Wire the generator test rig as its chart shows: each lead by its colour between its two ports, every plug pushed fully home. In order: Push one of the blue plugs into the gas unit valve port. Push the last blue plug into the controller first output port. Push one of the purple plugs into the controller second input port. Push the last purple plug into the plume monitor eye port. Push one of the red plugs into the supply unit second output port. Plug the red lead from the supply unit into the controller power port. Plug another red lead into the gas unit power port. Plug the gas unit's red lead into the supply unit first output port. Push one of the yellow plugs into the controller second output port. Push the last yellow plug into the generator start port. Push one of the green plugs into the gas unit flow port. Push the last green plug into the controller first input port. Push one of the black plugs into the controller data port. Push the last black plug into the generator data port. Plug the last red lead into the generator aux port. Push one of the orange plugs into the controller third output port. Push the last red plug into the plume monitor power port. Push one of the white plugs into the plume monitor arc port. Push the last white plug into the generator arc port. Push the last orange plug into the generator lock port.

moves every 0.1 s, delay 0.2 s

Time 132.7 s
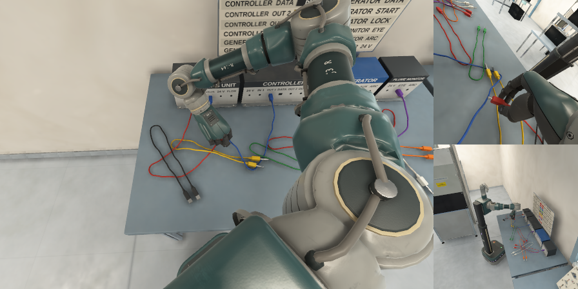C560 R506641337512599504566495425007t514534625i524556626m506555625r490542556l478542551e551557343 E463560

R536500530500468499500e522492494
R537501530500467499500e526492491
R534503529500468499500e528495489
R531508525501471499500e525500489
R523515519501478499500
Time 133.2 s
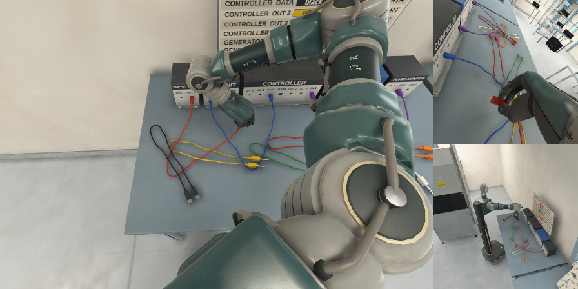C560 R523637352508599509595495469007t514534624i524556626m505555625r490542556l478542551e563552340 E463560

R515518513501485500500
R508516507501492500500
R503510502
R500505499
hold
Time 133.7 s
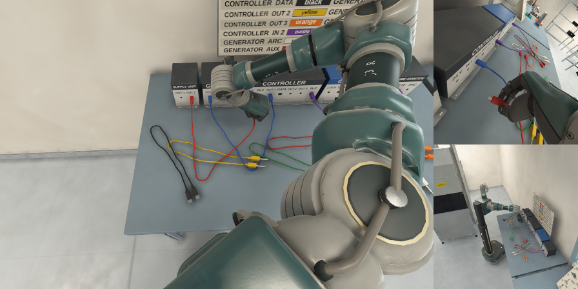C560 R534644362504599512600495504007t514534624i524556626m505555625r490542556l478542551e570553336 E463560

hold
hold
hold
R500500503500501500500
R500501508501503500500
R499502516502505500500
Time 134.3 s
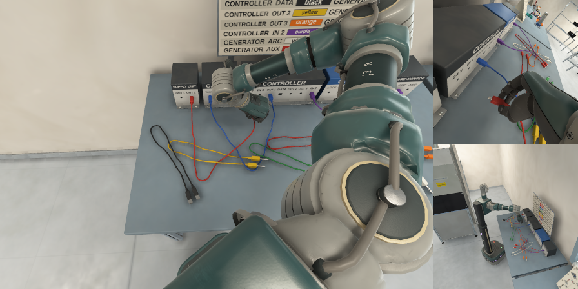C560 R534646362505599512600495505007t514534624i524556626m505555625r490542556l478542551e570553336 E463560

R498503524502507500500
R498503528502507500500
R499502528502505501500
R500500522
R500499515501501500500
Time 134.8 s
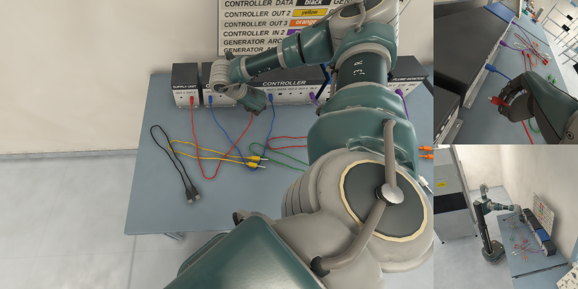C560 R533647373506599514600495495007t514533624i524556626m505555625r490542556l478542551e565554339 E463560

R500499508
R499499505
R499500502
R500499501
R500499501
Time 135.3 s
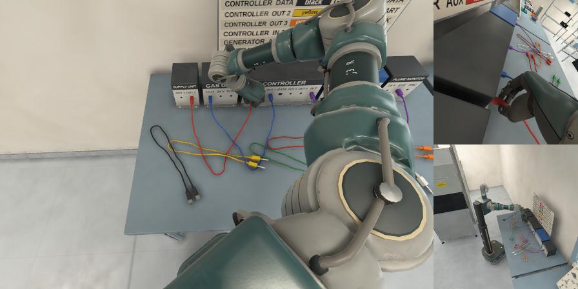C560 R533648381506599515600495492007t514534624i524556626m505555625r490542556l478542551e562555340 E463560

hold
hold
hold
R498499503t503521493i497489496m500490496r500501500
R497499507i497488496
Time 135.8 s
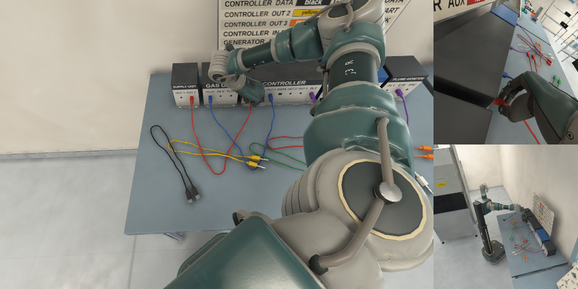C560 R533648382506599515600495492007t514534624i524556626m505555625r490542556l478542551e562555340 E463560

R496499509
R496499511t504521492m500490495
R496498512
R497498514
R497499511
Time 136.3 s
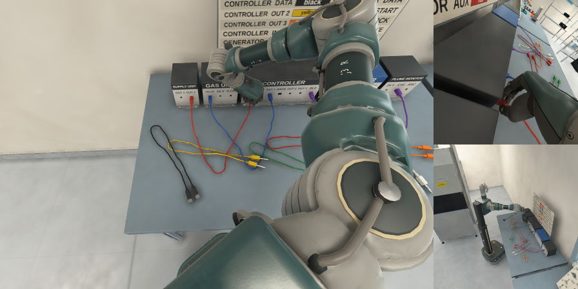C560 R532648385506599514600495492007t512534624i524557626m506555626r490543556l478542551e559556342 E463560

R497499509
R498500503
R500500497
R500500496
hold
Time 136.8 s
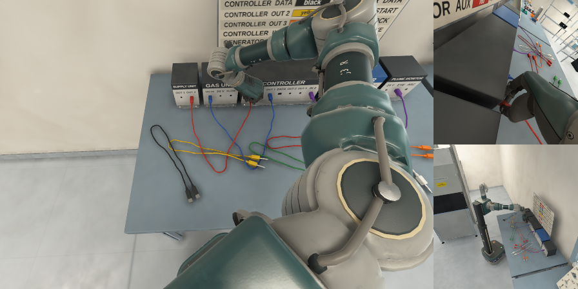C560 R533648385506599514600495492006t512535624i524557626m506556626r490543556l478542551e559556342 E463560

hold
R499498499
R499497498t504514495i498492496m499494496r500499502l501499501
R499494496t503502499i500502499m500503499r500496504l501498505
R500489492500500500500t502494500i500510500m500509500r500498508l500499505
R504479486500502500500t502493500i500508499m500510500r500499507l500499504
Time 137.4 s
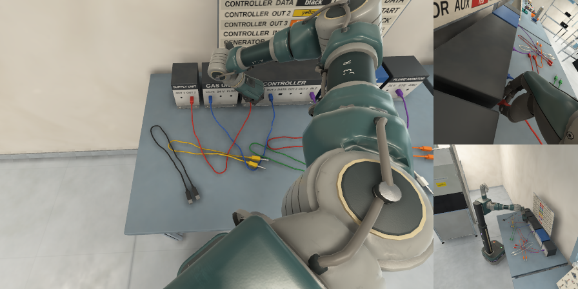C560 R533648384506599515600495492007t513535624i524557626m506556626r490543557l478542551e561555340 E463560

R511474481500504500500t501493500i500507499
R524479481500509500500t500497500i500502499m500503500r500500502l500500502
R537487482499515500500r500500502l500500502
R550494482499521500500r500500501
R558498482499524500500
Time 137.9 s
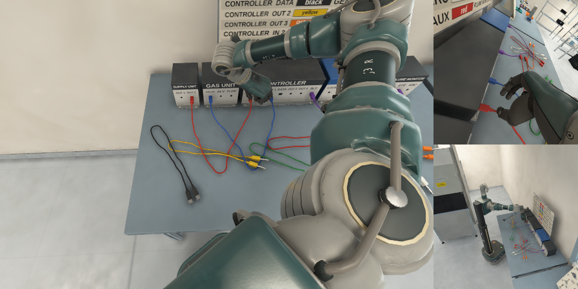C560 R538638377507599515599495485024t515527624i524567625m506566625r490540565l478540557e570552336 E463560

R562499482499525500500
R563499482499526500500l501499501
R563500482499526500500
R563500482499526500500
R563499481500526500500
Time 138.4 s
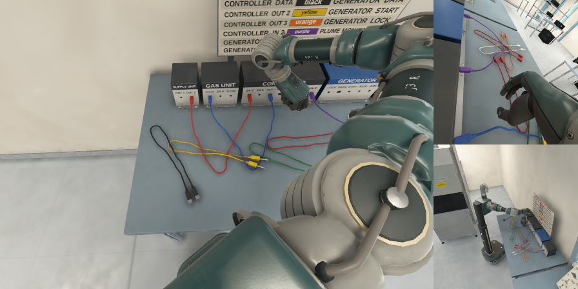C560 R569636368511599509583495445024t515527624i524567625m506566625r490540566l478540559e589554323 E463560

R562500481500526500500
R559505483500525500500
R554511485500522500500
R542520488499517500500
R529526491500512500500
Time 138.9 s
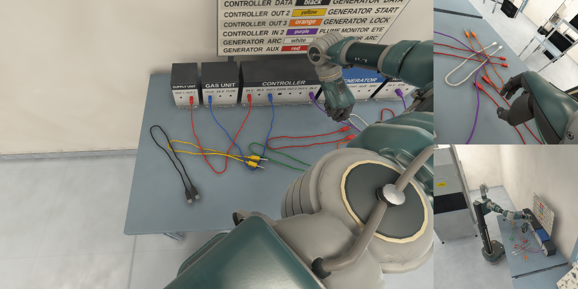C560 R602638359513599502548495412024t515527624i524567625m506566625r490540566l479539560e600555310 E463560

R514522496500506500500
R505514497
R500507498
hold
hold
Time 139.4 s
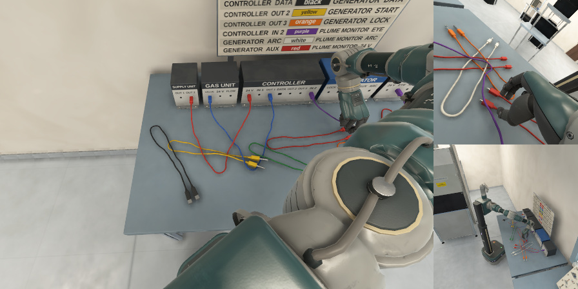C560 R616649355513599498530495405024t515527624i524567625m506566625r490540566l479539560e598555313 E463560

hold
hold
hold
R498499499
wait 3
R496499498
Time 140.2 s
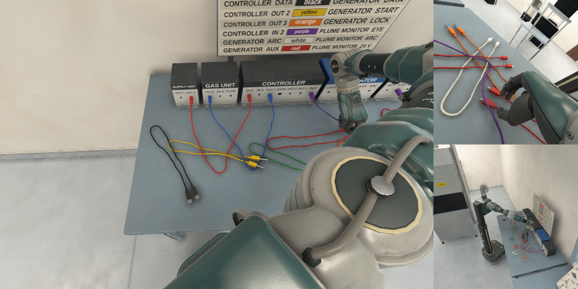C560 R616649355513599499530495405024t515527624i524567625m506566625r490540566l479539560e597555313 E463560

R492500497
R489503496
R489507496
R492512498
R496515498
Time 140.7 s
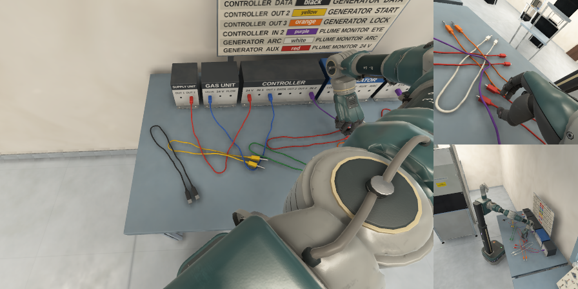C560 R613651354513599499530495405024t515527624i524567625m506566625r490540566l479539560e597555314 E463560

R499513498
R499509499
R500505499
R502502499
R506500500
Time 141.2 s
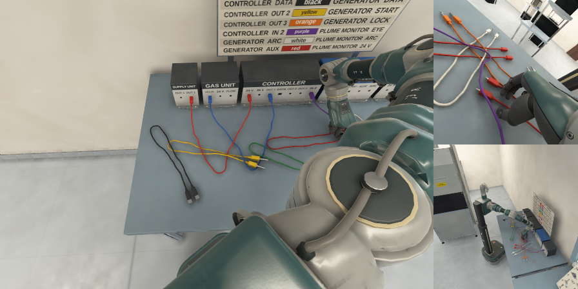C560 R611658354513599498530495405024t515527624i524567625m506566625r490540566l479539560e594557318 E463560

R509499501
R512499502
R513499503t500500501i500499501
R511499502501500499500
R507499501
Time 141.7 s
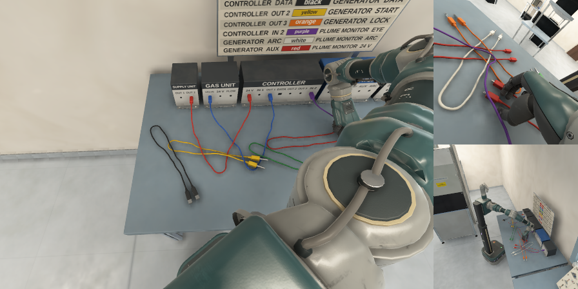C560 R616658356513599499530495405024t515528624i524567625m506566625r490540566l479539560e592557319 E463560

Rt501500500
hold
Rt502500500
Rt502499500
Rt501502500i500496499m500497500
Rt500505500i500493500m500495500
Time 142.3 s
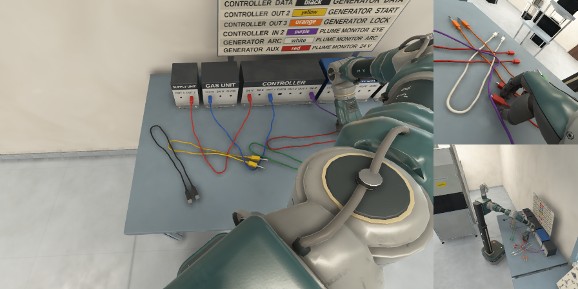C560 R619658357513599499530495405022t514528624i524566626m506566625r490540566l479539560e592558320 E463560

Ri500494500
Rt500505500i500495500m500495500
Rt500505500i500494500m500495500
Rt501500500i500498500m500495500
Rm500495500
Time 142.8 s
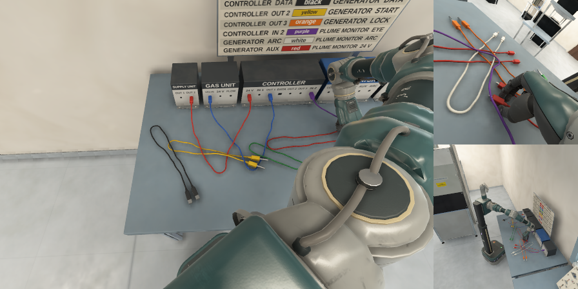C560 R619658357514599499530495405012t515532625i524559626m506560625r490540566l479539560e592558320 E463560

Rt500499499m500495500
Rm500495500
Rt500504499i499496499m500499499
Rt501512497i499493498m500497498r500500498l500500499
Rt502518495i498491497m499495497r500500497l500500497
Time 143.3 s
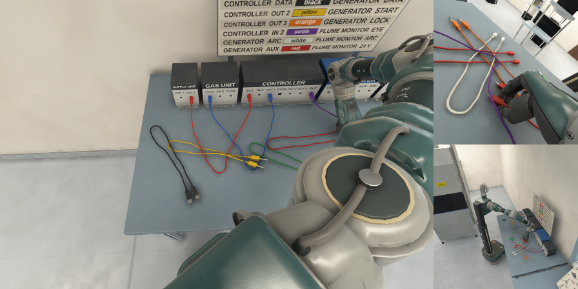C560 R619658357514599499530495405010t515530624i524558626m506554626r490540566l479539560e592558320 E463560

Rt502519494i498491496m499493496l501500497
R496499497r500500497
R493498496r500500497l501501497
R487497494m500493497
R484497493r500500497l500500498
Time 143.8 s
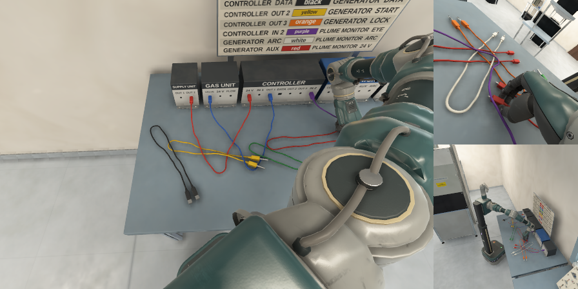C560 R618658356514599499530495405007t515533624i524557625m506554625r490540562l479539556e592558320 E463560

R486498494r500501497l500500498
R490497495
R495490497
R498480498i498490497r500501498l500501498
R496464498
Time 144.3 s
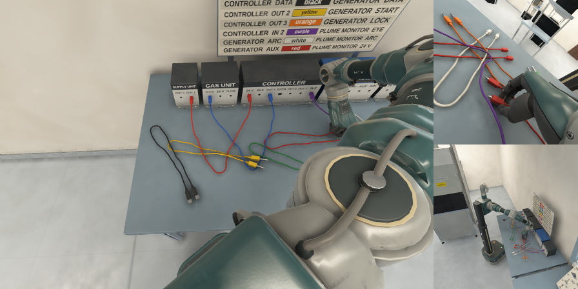C560 R612657354514599499530495405007t515533624i524557625m506554625r490541558l479540553e594557317 E463560

R491450498500498500500
R480447499500493500500t502518494r499501499l500501499
R467454500499488500500
R453470502499484500500
R443485503499480500500
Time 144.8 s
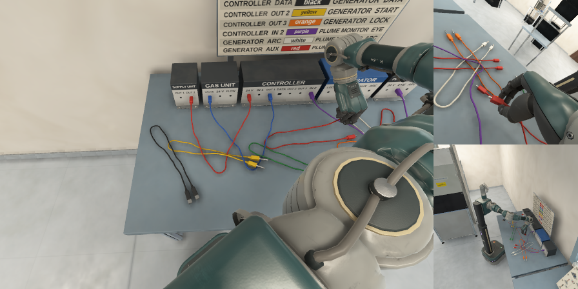C560 R605635355513599501537496407007t515533624i524557626m506554625r490542556l478541551e602554307 E463560

R437494504500478500500
R436498503500478500500
R437499502500478500500
R437500502499478500500
R437500503500478500500
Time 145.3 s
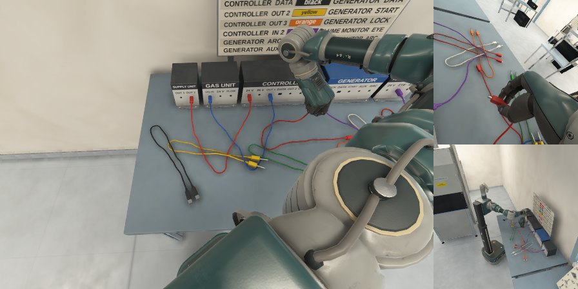C560 R575629356513599505569495428007t514533624i524557626m506554625r490542556l478541551e599554312 E463560

R437499503500478500500
R438499502500478500500
R438499502500478500500
R438500502500478501500e457503527
R439502502500478501500e455497525
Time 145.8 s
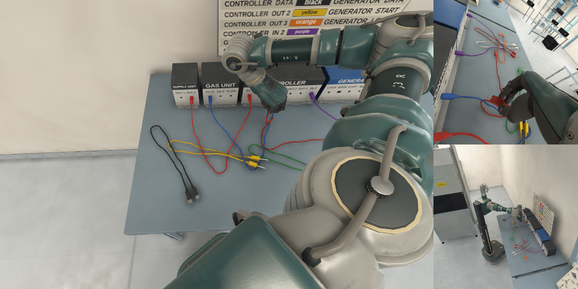C560 R541629358510599509592494462007t514533624i524557626m506554625r490542556l478541551e582556329 E463560

R442509502500480500500e451493523
R449518502500482500500
R461528502500486500500e459502513
R475534500500491501500
R487526500501495501500
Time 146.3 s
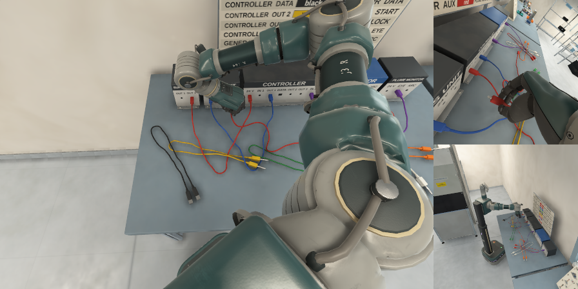C560 R511635360506599511600494498007t514533624i524556626m506554625r490542556l478541551e557556342 E463560

R497517498
R500508498
hold
hold
hold
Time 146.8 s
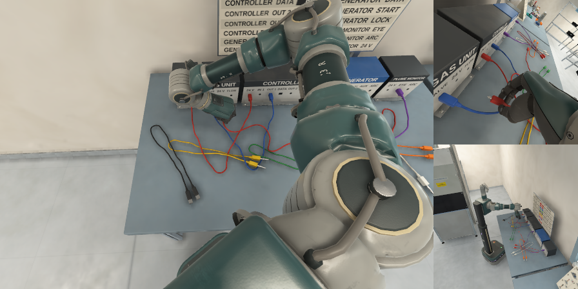C560 R506645361505599512600494505007t514533624i524556626m506554625r490542556l478541551e547559344 E463560

hold
hold
R500500503500501500500
R499501508500502500500
R499503517500503500500
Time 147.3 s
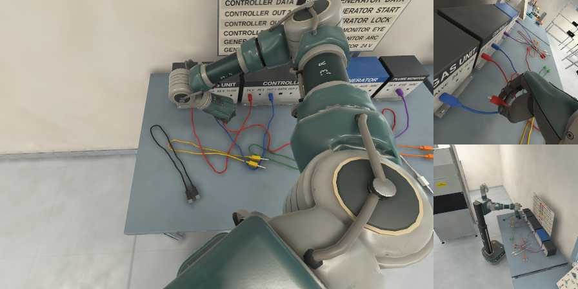C560 R506645361505599512600495504007t514533624i524556626m506554625r490542556l478541551e547559344 E463560

R499504524500504500500
R499503528500504500500
R499502528500503500500
R498500522
R499499515
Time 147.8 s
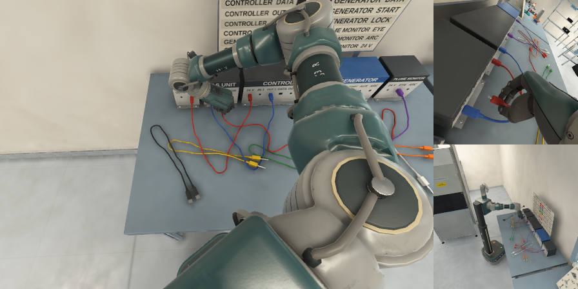C560 R506647373506599511600494498007t514533624i524556626m506554625r490542556l478541551e544560344 E463560

R500499509501500500500
R500499505
R499499502501500500500
R499499501
hold
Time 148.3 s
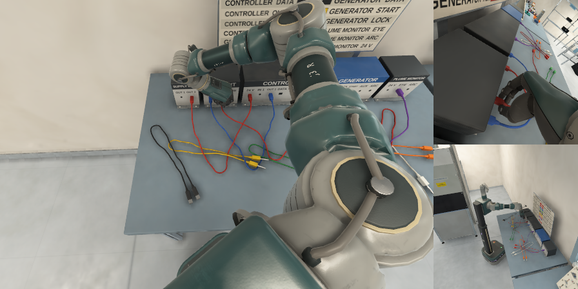C560 R505647380506599512600494497007t514533624i524557626m506554625r490542556l478541551e541561345 E463560

hold
R498499504t503519494i498489496m499492496r500501499
R498499507t503520493m499491496
R497499509t503521493
R497499511
R498499512
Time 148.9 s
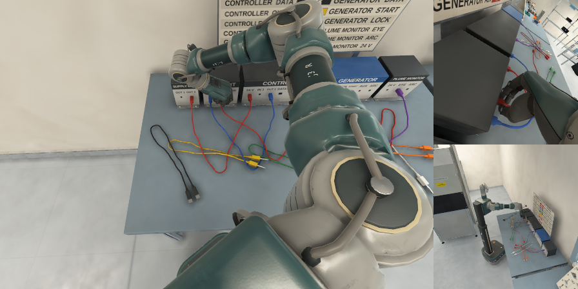C560 R505647381506599511600494497007t513534624i524557626m506554625r490543556l478541551e540561345 E463560

R498499513
hold
R497499509
R498499503
R499499497
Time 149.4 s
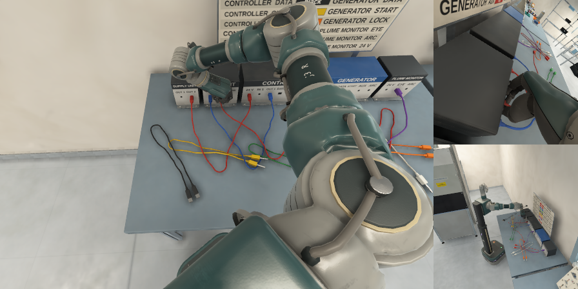C560 R505647385506599510600494497006t511535624i524557626m505555625r490543556l478541551e538562347 E463560

R499500496
hold
R499499498
Ri497487495m500489495
Rm500490495
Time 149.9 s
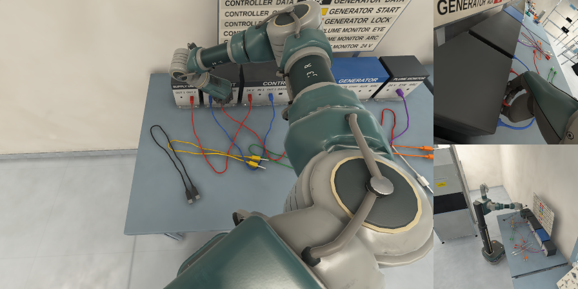C560 R505647382506599512600494497006t512535624i525557626m506555626r490543556l478541551e540561345 E463560

Rt504514496i497492497m500495497r500499502l500499501
R499497499t503503499i498501499m500504499r500498506l500499503
R499494496t502495500i500508500m500510500r500498509l501497506
R501489493t502493500i500508499m500510500l501498507
R504481487500502500500t501492500i500507499m499508500
R510476481500504500500t500496500i499503499m499503500r500500502
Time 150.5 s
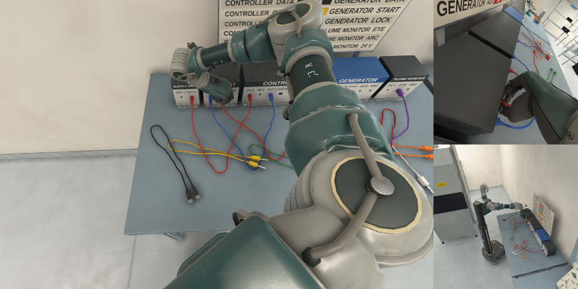C560 R505646382506599512600494497011t514534624i524561626m507559625r490541561l478540554e540560345 E463560

R521479478500509500500t500499500l500500501
R533486478500514500500i500499500l500500501
R546493478500520500500e539494490
R555498476499524500500
R559500475499525500500
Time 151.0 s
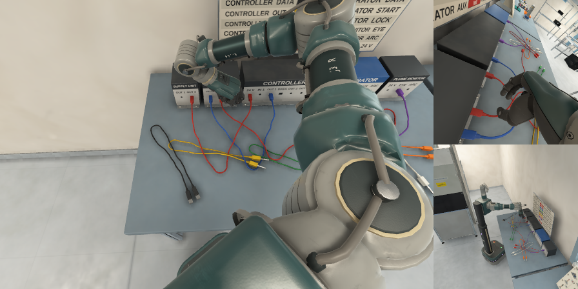C560 R514637373507599512599495484024t515527624i524566625m506566625r490541566l478538559e553556343 E463560

R559500475500526500500
R559500476500526500500
R559500476500526500500
R559500475499526500500
R559499475499525500500
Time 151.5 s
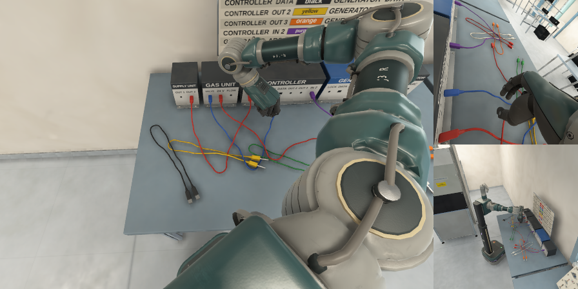C560 R545636361511599508581495442024t515527624i524566625m506566625r490541566l478539559e578555331 E463560

R560499476500525500500
R560500476500526499500
R559500476500526499500
R558500476500525500500
R553499478500523500500
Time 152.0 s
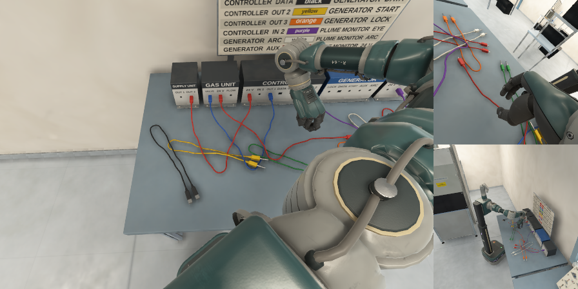C560 R577636348513599501545495411024t515527624i524566625m506566625r490541566l478539559e599554311 E463560

R546499481500520500500
R532499487500514500500
R519500491500508499500
R507500496500503499500
hold
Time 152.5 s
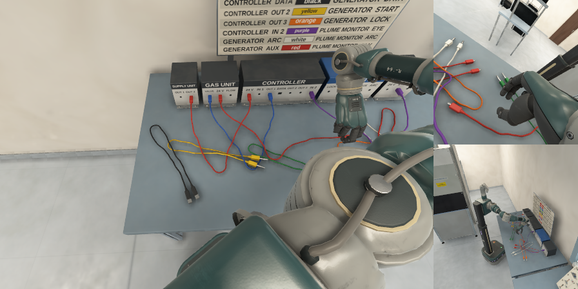C560 R603636338512599496507495400024t515527624i524566625m506566625r490541566l478539559e608551296 E463560

R499499500500500500500
hold
B500499500
B500493500
B501484500
B502474500
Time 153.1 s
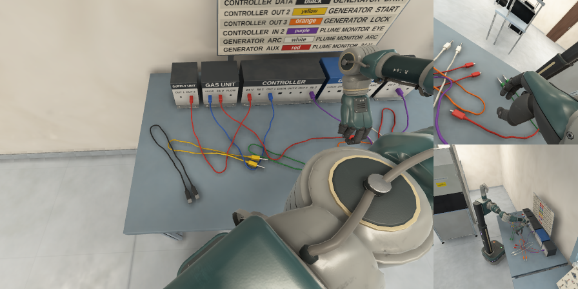C560 R605636337513599496504495400024t515527624i524566625m506566625r490541566l478539559e609551295 E463560

B503469500
B503469500
R498499498 B502476500
B501487500
hold
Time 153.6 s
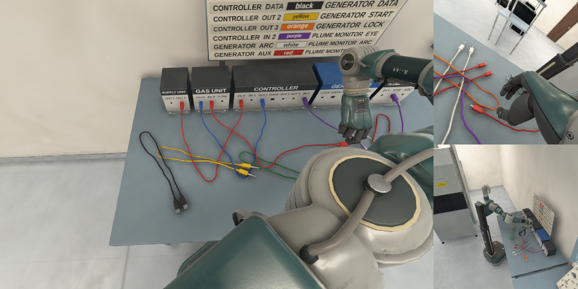C560 R605636337512599495504495400024t515527624i524566625m506566625r490541566l478539559e608551295 E463560

hold
hold
hold
Re500503503
Re499507501
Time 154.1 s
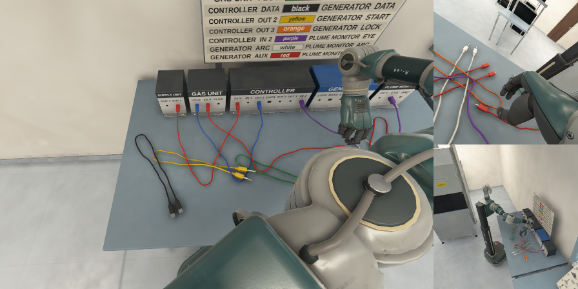C560 R605635337513599496504495400024t515527624i524566625m506566625r490541566l478539559e609551295 E463560

hold
hold
R501500499500501500500
R503502500
R505513500500502500500
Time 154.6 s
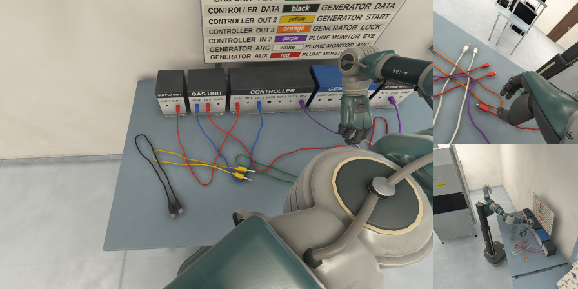C560 R605636337513599496504495400024t515527624i524566625m506566625r490541566l478539559e609552294 E463560

R505526500
R503537500500501500500
R500542500
R499533499
R499519499
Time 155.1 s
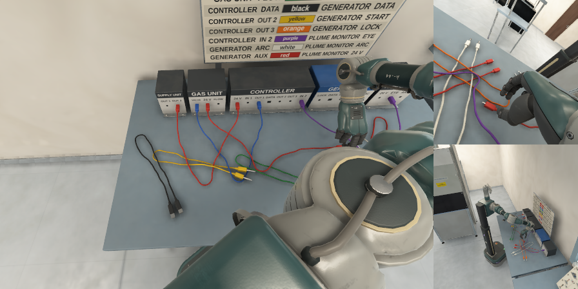C560 R607647337512599495501495400024t515527624i524566625m506566625r490541566l478539559e606553300 E463560

R500508498
R500503499
hold
Rm501500501e497499506
hold
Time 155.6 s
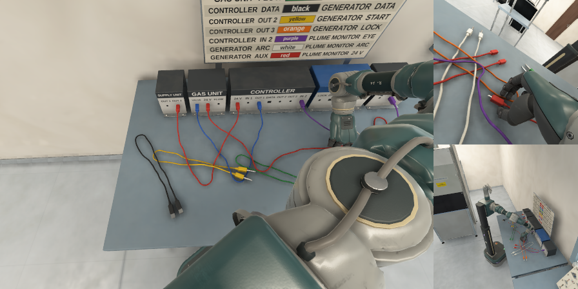C560 R608657337512599495501494400023t515527624i524566625m506566624r490541566l478539559e602554308 E463560

hold
R500501499m500500501
Rm500500502
R501500500m500501502
R502500500
hold
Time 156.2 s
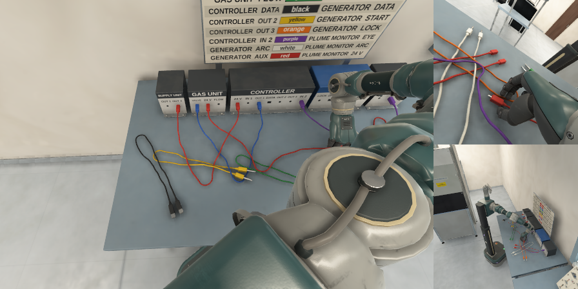C560 R608657337512599494501494400023t515527624i524566625m506565624r490541566l478539559e602554308 E463560

hold
hold
Rt500504500i500496500m500495500
hold
Rt500504500m500498500
Rt500504500i500496500m500502500
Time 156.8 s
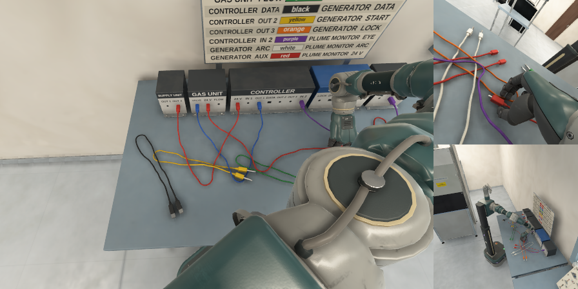C560 R608657337512599494501494400020t515529624i524564625m506564625r490541566l478539559e602554308 E463560

Ri500496500
Rt500504500i500496500
Rt500499500i499500500
Rt500506498i499497499m500498500
Rt501513496i499494498m500495499r500500497l501501498
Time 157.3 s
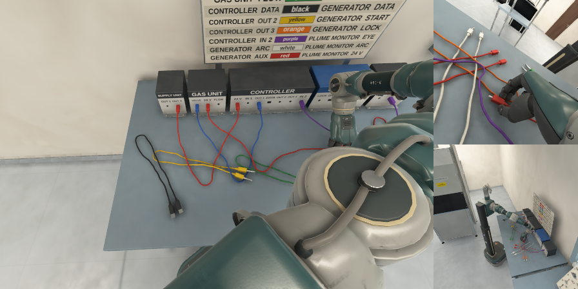C560 R608657337512599495501494400013t515533624i524560625m506564624r490541566l478539559e602554308 E463560

Rt502517494i499491497m500492498l501501497
R500497500r500500497
R500490500r500500497l501501498
R496480499l501501498
R490469497r500500497l500500498
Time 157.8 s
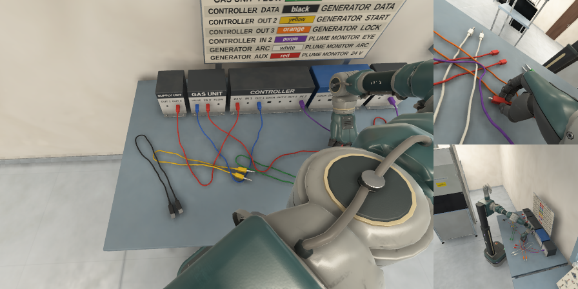C560 R608657337512599495501495400007t514538623i524560625m506560624r490541563l479539556e602554308 E463560

R486467497l500500498
R485475498r500501497l500500498
R488486499
Rr500501497l500501498
R498498499
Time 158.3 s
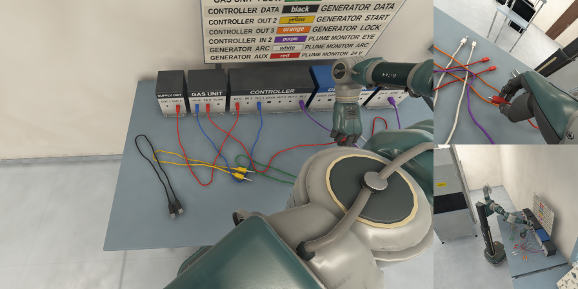C560 R603643337512599495501495400007t514538623i524560625m506560624r490541559l479540553e606552300 E463560

hold
Rr500501499l500501499
hold
R499495499
R499488499
R497473499
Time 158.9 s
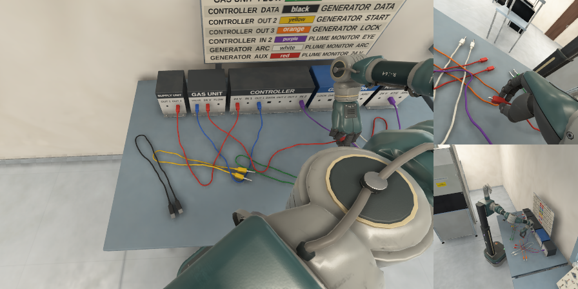C560 R602642337512599495501495400007t514538623i524560625m506560624r490542556l478542551e607551299 E463560

R494456499
R486449500e503486490
R474453501
R459466503
R446482505
